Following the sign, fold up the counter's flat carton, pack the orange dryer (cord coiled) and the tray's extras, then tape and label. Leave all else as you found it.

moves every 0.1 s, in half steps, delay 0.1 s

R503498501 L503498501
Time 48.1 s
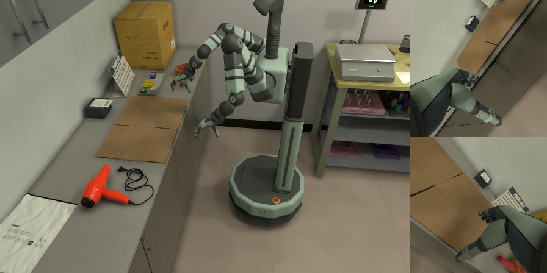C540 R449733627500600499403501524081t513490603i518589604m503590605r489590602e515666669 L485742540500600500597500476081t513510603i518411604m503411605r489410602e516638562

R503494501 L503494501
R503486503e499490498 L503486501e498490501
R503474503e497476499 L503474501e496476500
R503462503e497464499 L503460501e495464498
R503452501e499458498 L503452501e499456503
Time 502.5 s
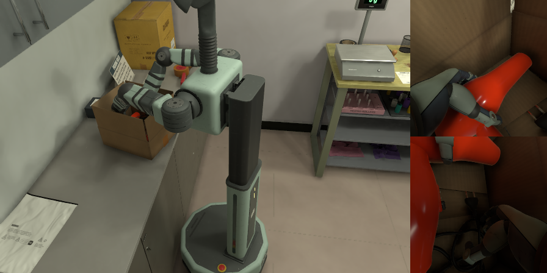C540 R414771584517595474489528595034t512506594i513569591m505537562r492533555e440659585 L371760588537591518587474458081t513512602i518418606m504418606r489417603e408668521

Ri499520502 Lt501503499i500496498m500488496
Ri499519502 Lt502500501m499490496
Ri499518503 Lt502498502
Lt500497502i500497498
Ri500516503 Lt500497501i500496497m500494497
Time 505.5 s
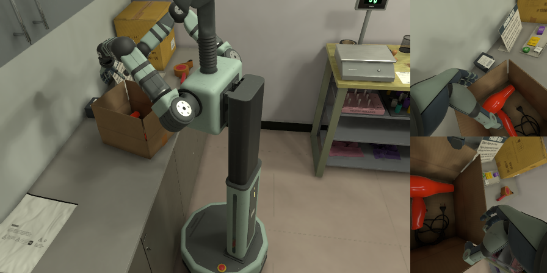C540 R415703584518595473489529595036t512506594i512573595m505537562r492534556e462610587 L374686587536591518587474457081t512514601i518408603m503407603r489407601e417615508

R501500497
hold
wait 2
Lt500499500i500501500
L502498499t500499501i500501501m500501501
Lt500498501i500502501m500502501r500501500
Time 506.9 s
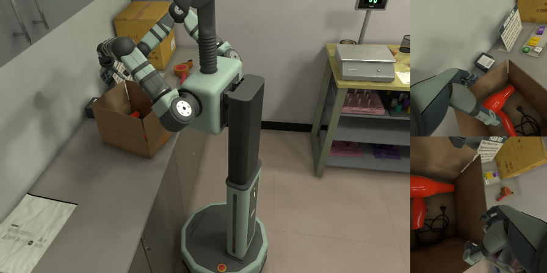C540 R415703584518595473489529595036t512506594i512573595m505537562r492534556e462610587 L374686587536591518587474457081t512511603i518410604m503411605r489410602e417615509

hold
Rt501498504i501503505m500500507r500499502
Rt502492508i502509509m499506524r500498516
Rt501487509i504512509m498529539r498516539
Rt501487505i505512504m498548534r497546544
Rt499492502m499541520r497556529
Rt499496500m500526504r500537510
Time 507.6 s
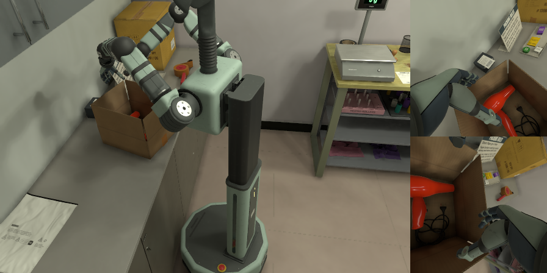C540 R415703584518595473489529595074t514492603i517588604m503570604r489558601e462610587 L374686587536591518587474457081t512511603i518410604m503411605r489410602e417615509

Rm500513500r501517499
Rr501508499
Rr500506499
hold
hold
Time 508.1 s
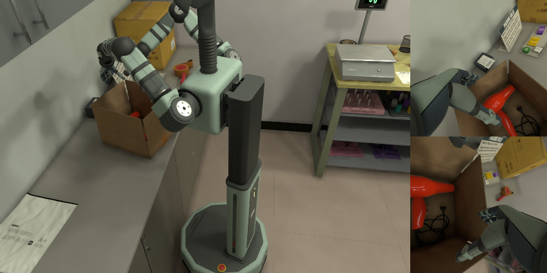C540 R415703584518595473489529595081t513490603i518589604m503589605r490589603e462610587 L374686587536591518587474457081t512511603i518410604m503411605r489410602e417615509

R523490514500496506500t500502501i500494501m500497500r500498500 L494500490504504505500
R546484533500492515500t500504501i500493501m500495500r500495500 L484502478506508510500
R568478554500486522500t500504501 L473502466509514516500
R576478568503482523500i500499500m501500500r500496500e602480583 L465502458509520522500
R568484573504478520500t500506502i500496501m500499500e601494579 L458502452511524526500
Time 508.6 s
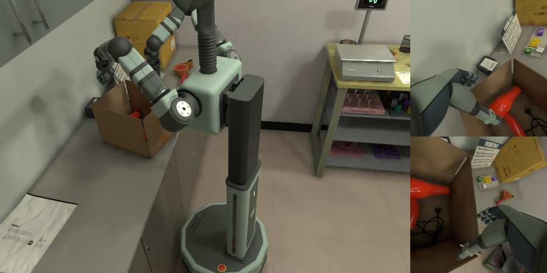C540 R424700593509596475479526594078t513493604i518582605m503585605r490585602e472606595 L369686583530593519585483450081t512511603i518410604m503411605r489410602e415613505

R552492578506478515500t500499500i499500500r500500499e589506571 L453504450513526525500
R535498583506478510500t500501500m500497500r500499500 L450506447513526525500
R524502588509478505500t500504501i500498500 L450508447513524525500
R519502596509480501500t500499500i500501500m500499500 L452506448513524525500
R518500601508482499500t500502500i500499500m500499500 L456504451513524525500
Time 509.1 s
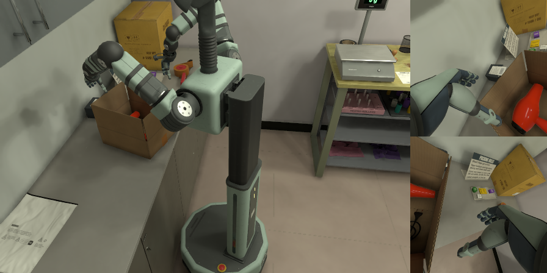C540 R435699618503598482457518588072t513497605i517581605m503583605r490583602e499609616 L355688569511596525571510430081t512511603i518410604m503411605r489410602e408612490

R522496604508484499500t500510501i500495501m500497500 L459504454512522523500
R526494604508484499500t500500499i500501500m500499500 L463504459511520521500
R528488603508486499500 L467504462510518520500
R532486602506488500500m500501500 L470504465510516518500
R536482600506490500500m500501500e547530519 L472502469508514514500
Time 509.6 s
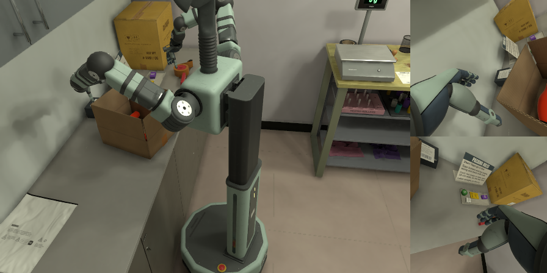C540 R440697643506599488447513584071t513498605i517582606m503582605r490583602e511615622 L345689560498595532555528421081t512511603i518410604m503411605r489410602e403616481

R540480596507492501500e544530516 L475502471507512512500
R536480580505494502500e532522510 L479502476506510510500
R528482562e520516507 L485500480504508509500
R517488534503498501500 L493498488502504506500
L500500494
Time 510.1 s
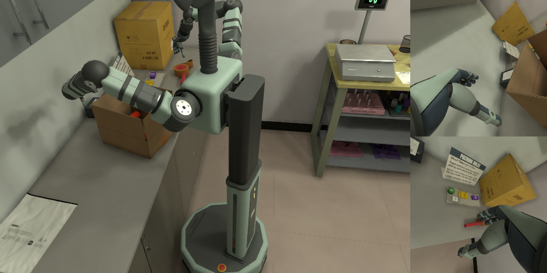C540 R448693665505600492442510581073t513496604i517582605m503582605r490583602e522621626 L339690554492592537544537418081t512511603i518410604m503411605r489410602e399621476

hold
hold
hold
hold
L500498500
hold
